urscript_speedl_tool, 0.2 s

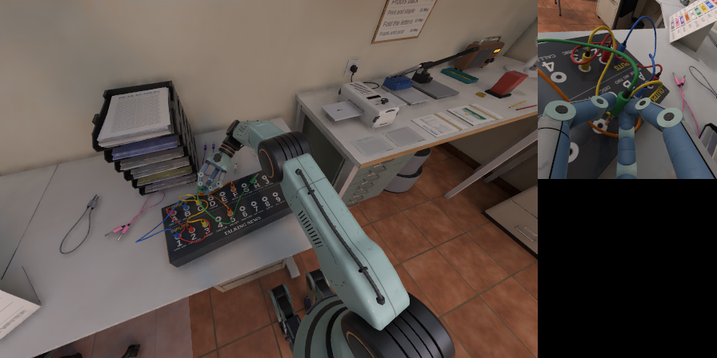R -242 543 384, -49 42 -76, -82 6 57, 6, tips 0 -22 146, 4 2 146, -6 2 148. Base. Camera 1393, 0 79 62, 100 0 0

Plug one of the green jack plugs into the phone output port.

speedl(in_tool([-0.013, 0.002, 0.007, 0.00, 0.00, 0.00]), a=5)
rq_move(237)
set_thumb([0.000, -0.024, 0.014])
set_index([0.029, 0.015, 0.030])
set_middle([-0.030, 0.020, 0.030])
set_base([0.000, 0.000, 0.00])
